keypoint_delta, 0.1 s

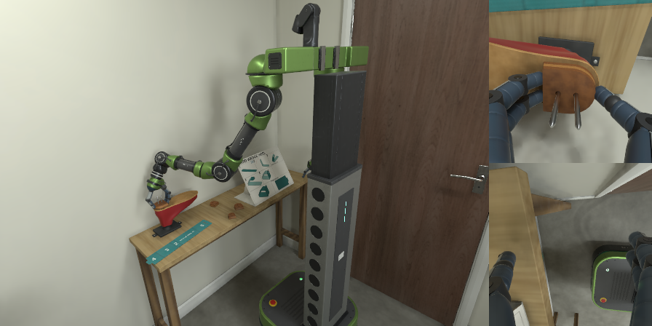R 445 806 1709, 0 99 16, 72 11 -69, 126, tips 0 -75 146, 12 74 147, -12 74 147. L -485 658 1200, 1 100 1, -70 1 -71, 55, tips 0 35 145, 12 -37 146, -12 -37 146. Base. Camera 830, -2 36 93, 100 6 0

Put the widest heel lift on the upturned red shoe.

R500500500500500500500500500 L500506500510499511489500490t500472492i500526494m500525494
